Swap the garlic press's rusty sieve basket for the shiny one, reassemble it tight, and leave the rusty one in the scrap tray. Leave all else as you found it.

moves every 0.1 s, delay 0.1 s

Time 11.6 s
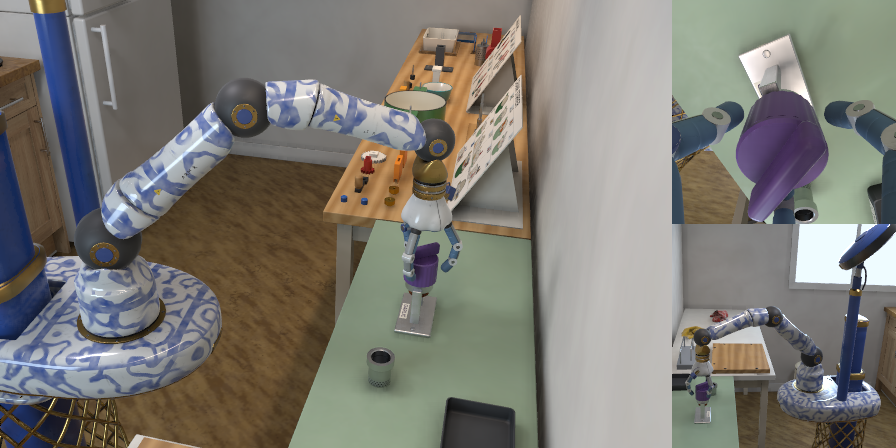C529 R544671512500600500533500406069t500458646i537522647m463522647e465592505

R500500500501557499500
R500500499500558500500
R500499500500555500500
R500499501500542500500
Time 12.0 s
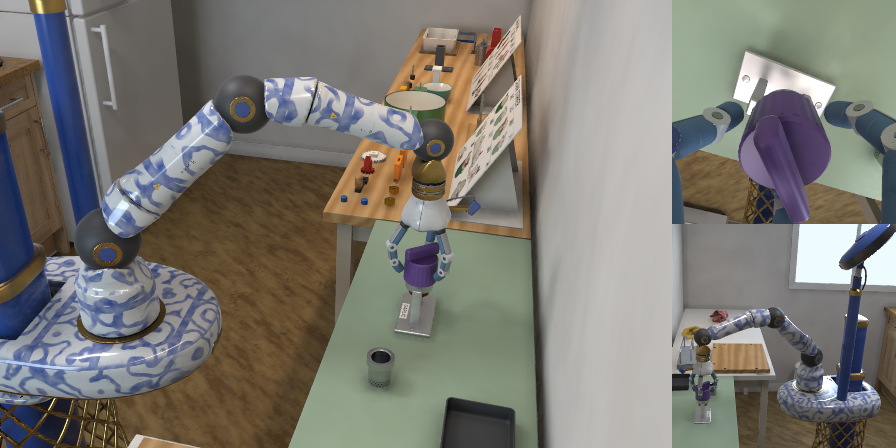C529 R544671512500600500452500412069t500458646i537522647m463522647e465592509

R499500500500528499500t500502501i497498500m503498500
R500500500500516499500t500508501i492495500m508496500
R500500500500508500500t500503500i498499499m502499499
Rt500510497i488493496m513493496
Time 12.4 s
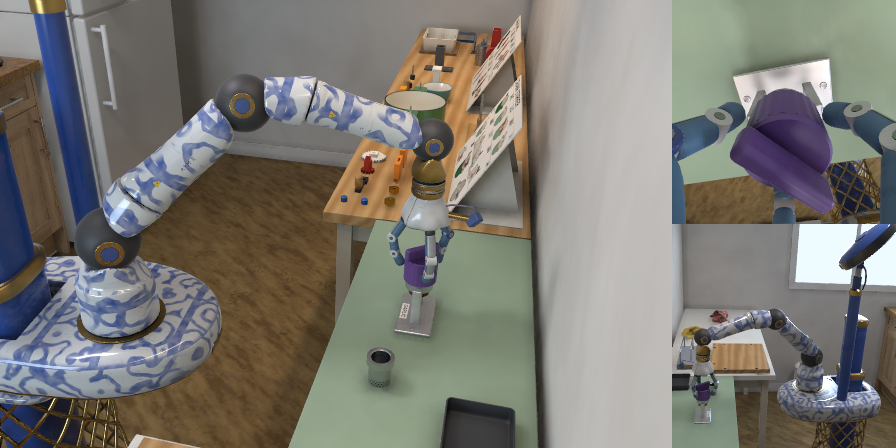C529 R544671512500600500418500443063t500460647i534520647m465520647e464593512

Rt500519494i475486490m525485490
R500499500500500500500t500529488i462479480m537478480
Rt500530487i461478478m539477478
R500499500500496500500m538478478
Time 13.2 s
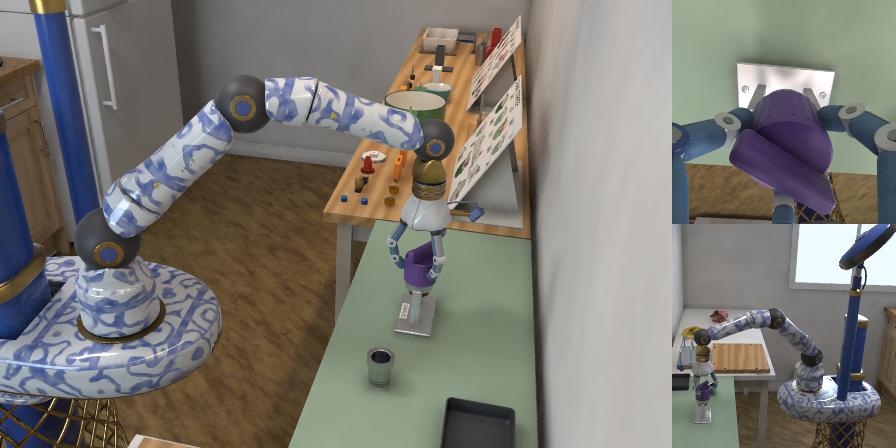C529 R544671512500600500446500416055t500466645i531518646m468518646e465593510

R500498499499443500500
R501499499499443500500
R501499499499442501500m540480478
R501499499500443501500
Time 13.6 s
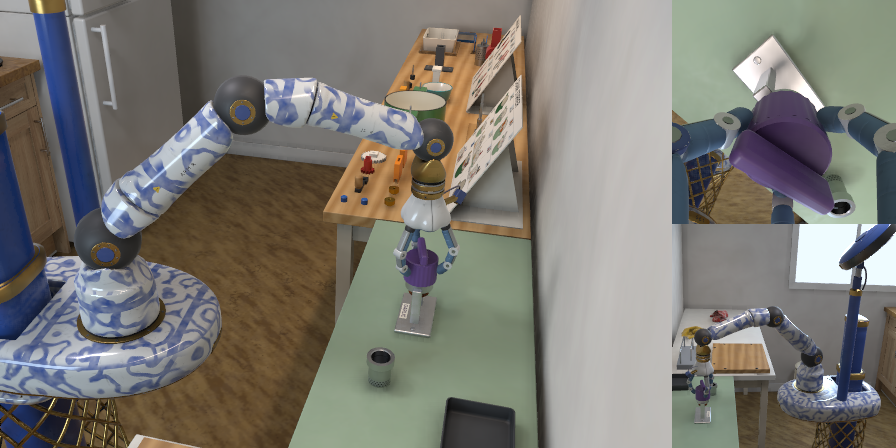C529 R544671512500600500526500403054t500466645i530518646m467517646e465592506

R501499499500443500500
R501499499500443500500
R502499499499443500500
R502499499499443500500i463478478m541481477
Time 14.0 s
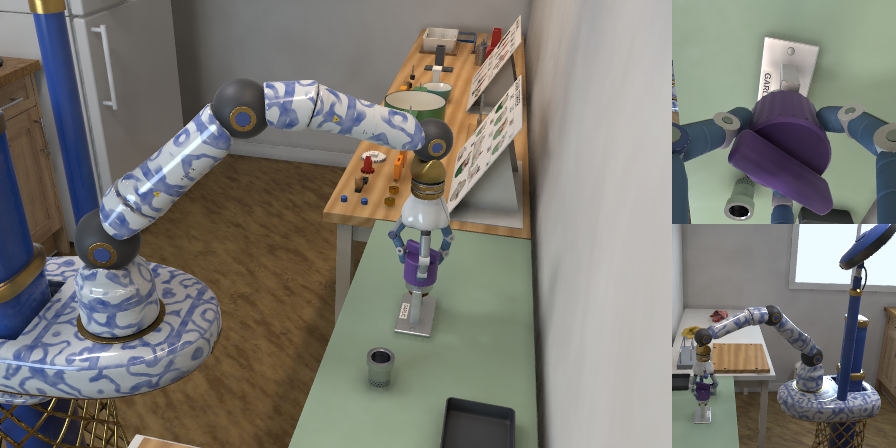C529 R544671512500600500589500453055t500466646i530518646m467517646e465591501

R502499499499443500500
R502499499499442500500
R502499500499443500500
R502499500499443500500t500530487i462480479m540482478
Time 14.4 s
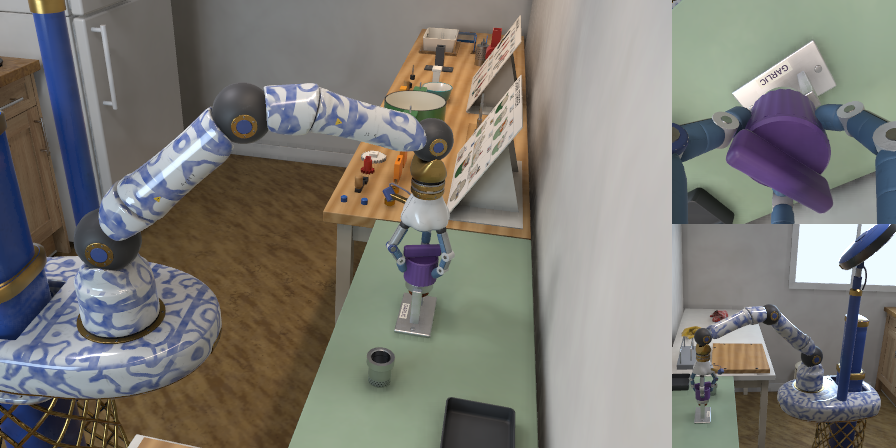C529 R544671512500600500594500534055t500465646i531516646m468517646e466592497

R502499500499442500500e504505486
R502499500499443500500
R502499500499443500500
R502499501499443500500
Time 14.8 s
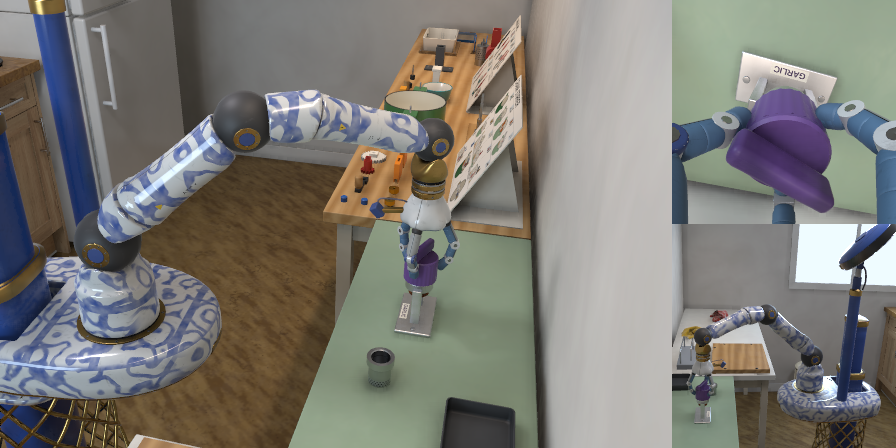C529 R544671512500600500538500593055t500465646i532516646m469518646e467593492

R502499501500443500500
R502499501500443500500
R501499501499443500500i460481478m538481478
R501500501499443499500t500523492i468485486m530484486
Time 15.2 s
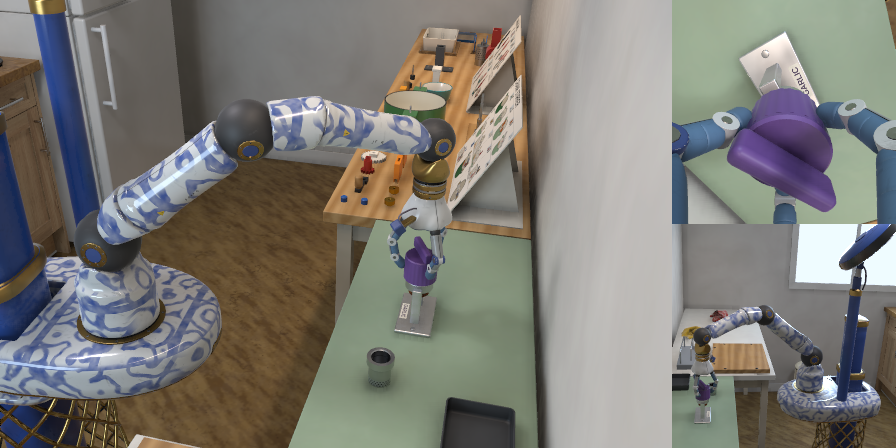C529 R544671512499600500458499591055t500466645i533516646m470519646e468595487

R501500501500443499500t500508498i488494497m511494497
R501500500500446500500t500499500i500500501m499500500
R501500500499465500500t500499500i501500500m499500500
R500500500t500498500i501500500m499500500
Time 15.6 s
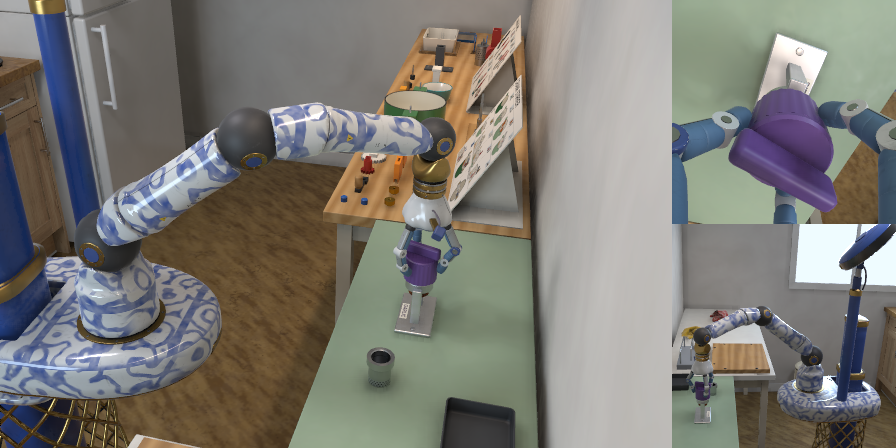C529 R544670512499600500406499535058t500464646i535518647m468520646e469597484

R500500500500498499500t500497500i501500500m499500500
R500500500t500495500i503501500m496502500
Ri502503500m495503500
Rt500496501m496502500
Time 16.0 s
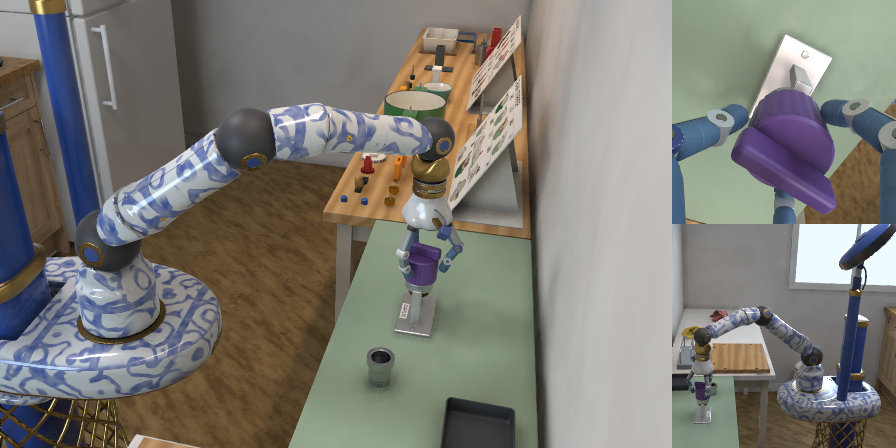C529 R544670512500600500405500531064t500460646i537519647m465521646e469597483

R499500500500507500500i500502500
R499500500500518500500
R500500500500532500500
R500500500501546500500
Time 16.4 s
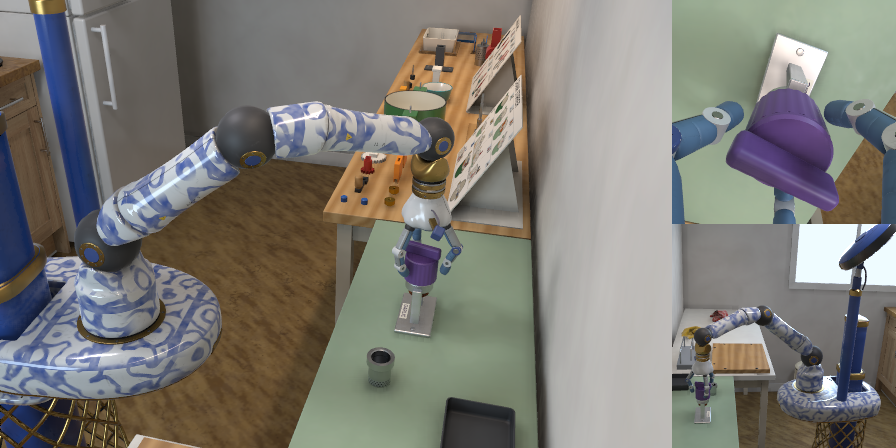C529 R544670512500600500411500547070t500457647i537521647m463522646e469597484

R500499500501555500500
R500499500500557500500
R500499500500558500500
R500500500501557499500
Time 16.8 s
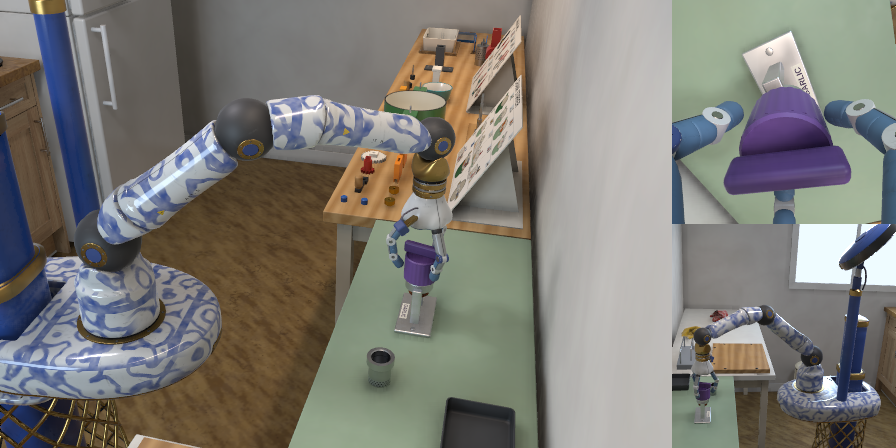C529 R544670512500600500470500596070t500457647i537521647m463522646e468595488

R500500500501557499500
R500499500500557500500
R500499500500557500500
R500500500501557500500
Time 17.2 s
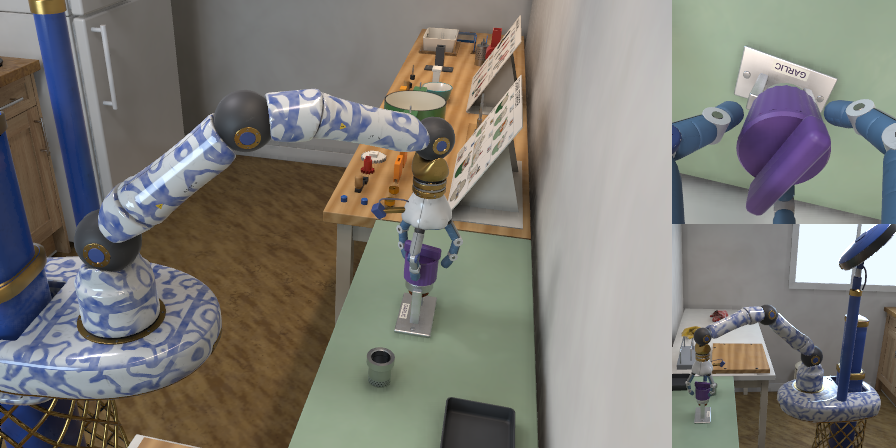C529 R544670512500600500551500586070t500457647i537521647m463522646e467593492

R499500500501557499500
R500499500501557499500
R500499500500558500500
R500500500501558500500
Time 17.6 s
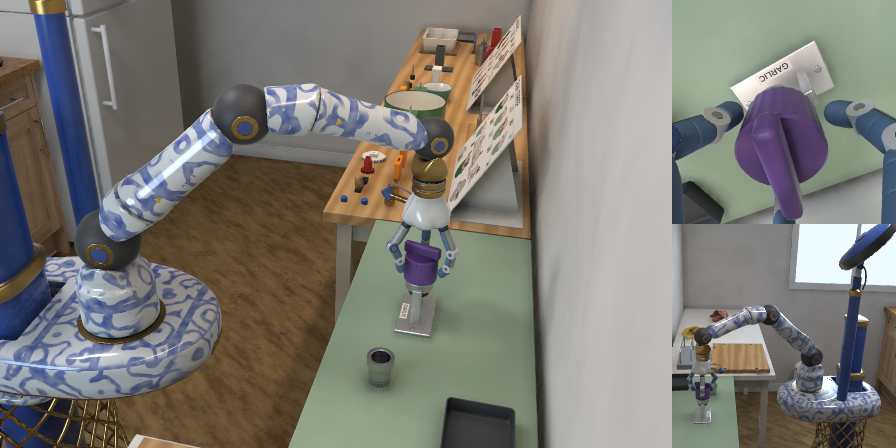C529 R544670512500600500598500521070t500457647i537521647m463522646e466592497

R500500500501558500500
R499499500500557499500
R500500500500557499500
R500500501500558499500
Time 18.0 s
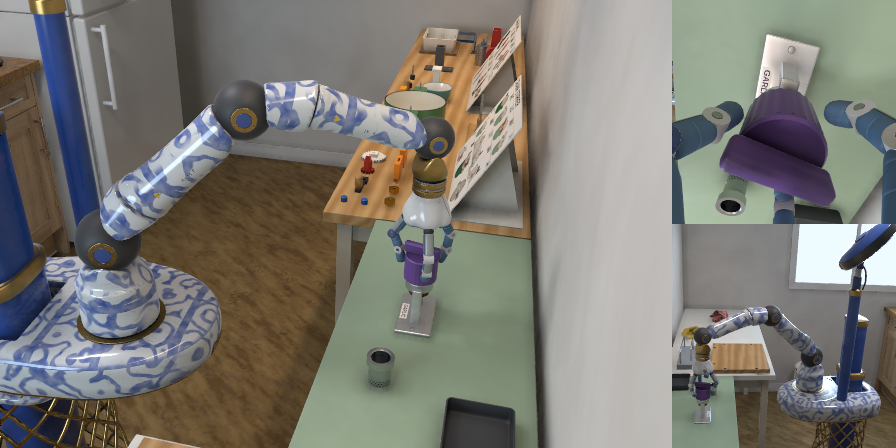C529 R544670512500600500581500441070t500457647i537521647m463522646e465592501

R500500500501557500500
R499500500501557500500
R500500500501557499500e499499507
R500499500500557499500
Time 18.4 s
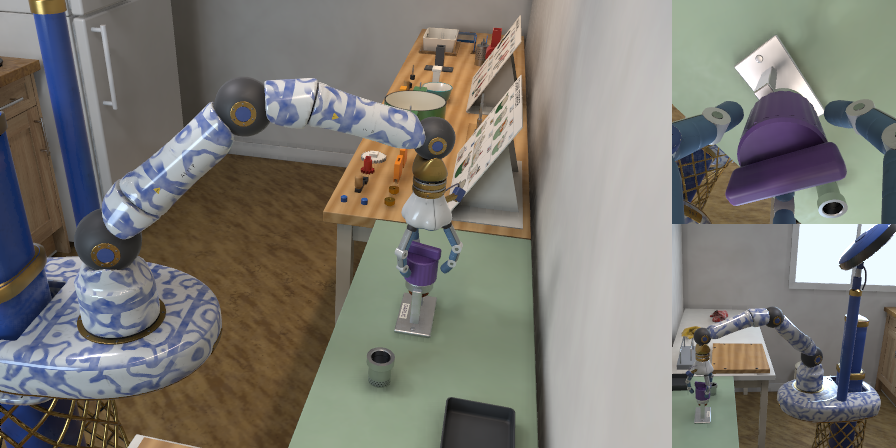C529 R544670512500600500511500401070t500457647i537521647m463522646e465592506

R500499500500557500500
R500500500500557500500
R500500500500548499500
R499499500500533499500i499500500
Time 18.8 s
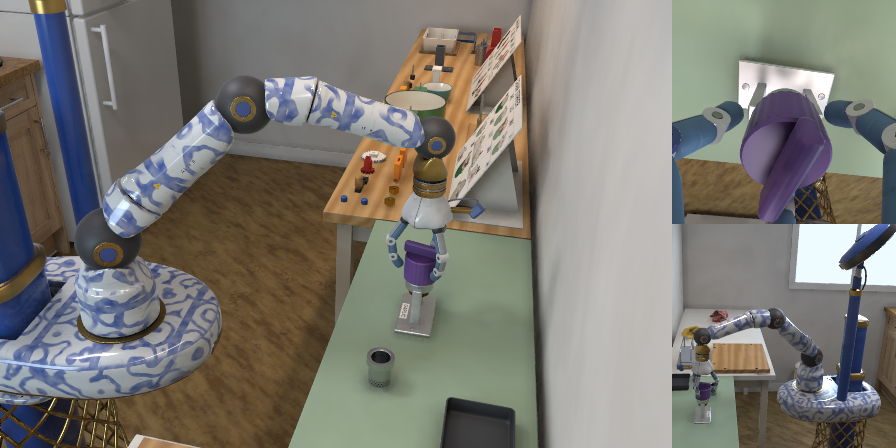C529 R544670512500600500434500424070t500457647i537521647m463522646e465593509

R499499500500520500500t500506500i494497500m505497500
R500500500500511500500t500512500i490494500m510494500
R500500500500505500500i491495500m510494500
Rt500506498i490494497m510494498
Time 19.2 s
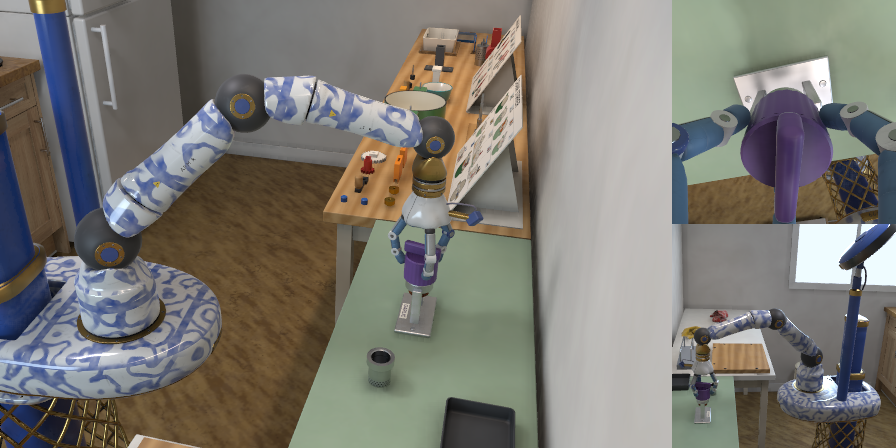C529 R544670512500600500417500445058t500464647i533519647m467520647e464593511

Rt500517493i474486489m524486490
Rt500528487i462479478m537478479
Rt500529487i461479478m537478479
R500499500500486500500m537479479
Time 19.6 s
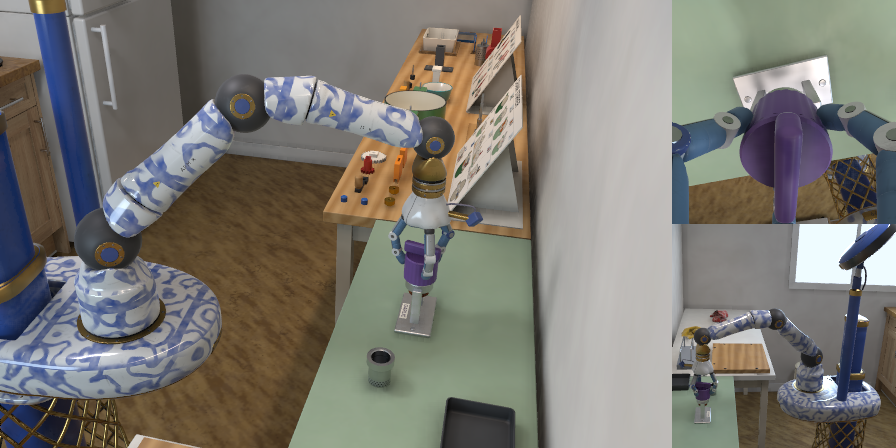C529 R544671512500600500416500445055t500466646i532517646m468518646e464593511

R500499500500463500500
R500499500500448500500i462479478m538479479
R500499500500444500500
R501499499500443500500
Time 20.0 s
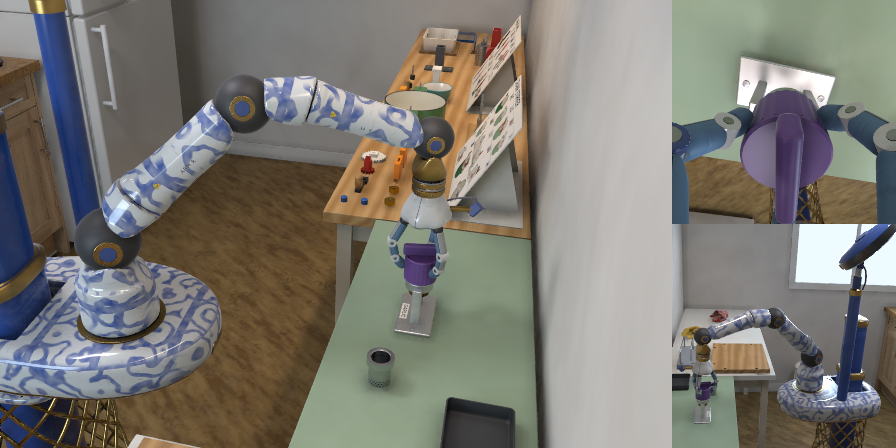C529 R544670512500600500457500410055t500466645i532518646m468518646e464592509

R501499499500443500500
R501499499499443500500
R501499499499443500500
R501499499499442501500
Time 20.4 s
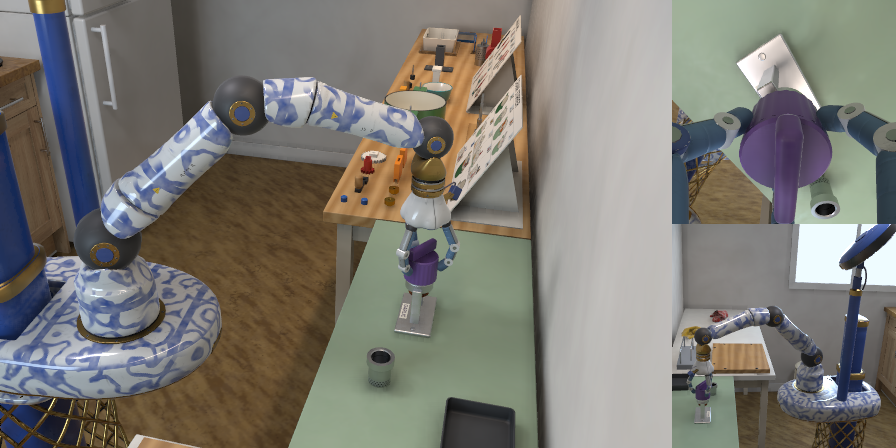C529 R544670512500600500537500407055t500466646i531517646m467517646e464592505

R502499499500443501500m539481479
R502499500500443500500
R502499500500443500500
R502499500499443500500i464481479m539481478
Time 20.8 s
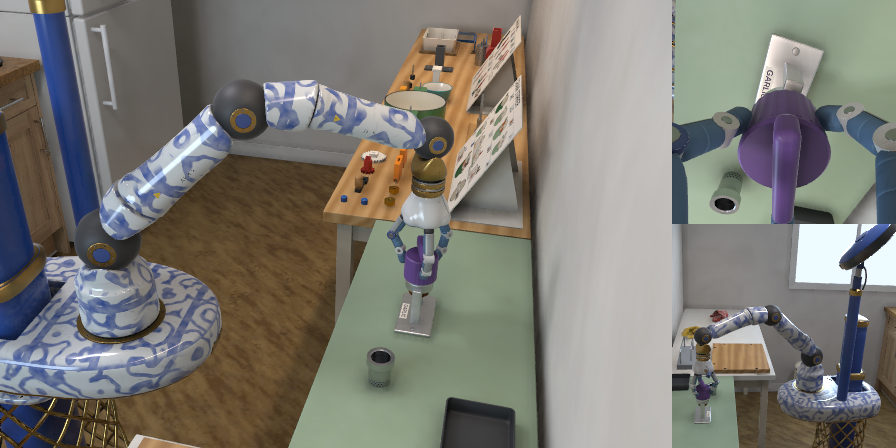C529 R544670512500600500594500465055t500465646i531517646m467517646e465592500

R502499500499443500500
R502499500500443500500
R502499500500443500500
R502499500499443500500
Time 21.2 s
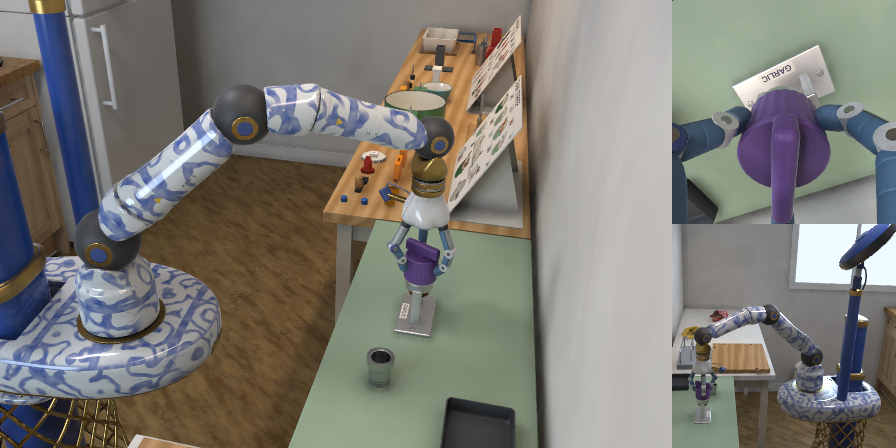C529 R544670512499600500589500545055t500465646i531516646m468517646e466592496

R502499500499442500500
R502499501500443500500
R502499501500443500500
R502498501500443500500e503504487
